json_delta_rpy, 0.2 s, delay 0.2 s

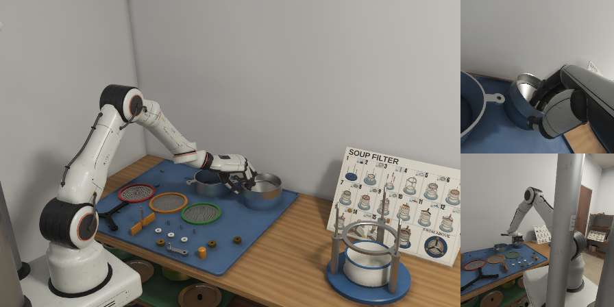R 800 104 80, 31 -16 -94, 84 -42 35, 19, tips 21 46 177, 33 87 178, 9 87 178, -14 57 94, -30 56 85. Base. Camera -419 -1119 1036, 62 66 -42, 71 -70 -4

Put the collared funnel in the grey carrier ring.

{"arm": {"grip": 0.06, "thumb": {"thumb_x": -0.5, "thumb_y": -2.8, "thumb_z": 0.1}, "index": {"index_x": 0.0, "index_y": -3.0, "index_z": 0.1}, "middle": {"middle_x": 0.0, "middle_y": -4.8, "middle_z": 0.1}}}
